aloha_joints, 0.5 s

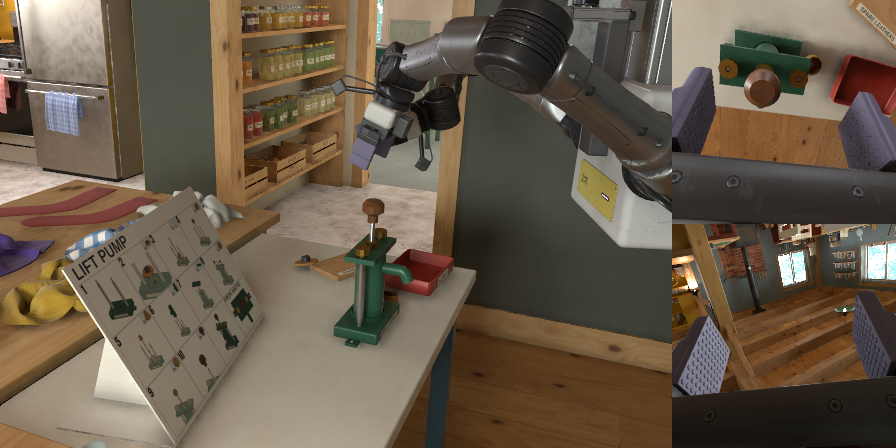R joints 119 48 -120 134 22 -60 101, 530 -152 328, 91 25 -34, -26 96 0, 94. L joints 125 23 -113 104 103 -64 -123, 526 39 336, 32 -12 -94, -34 -94 0, 94. Torso joints 298. Base. Camera 534 1226 617, 4 -94 -33, -100 -5 3
[2.180, 0.397, -1.970, 1.811, 1.795, -1.124, -2.148, 1.00, 2.084, 0.836, -2.100, 2.332, 0.386, -1.043, 1.754, 1.00, 0.298, 0.000, 0.000, 0.000]

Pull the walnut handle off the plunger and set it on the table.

[2.138, 0.398, -1.976, 1.778, 1.877, -1.191, -2.217, 0.62, 1.938, 0.767, -2.111, 2.386, 0.221, -1.186, 1.856, 0.57, 0.297, 0.000, 0.000, 0.000]
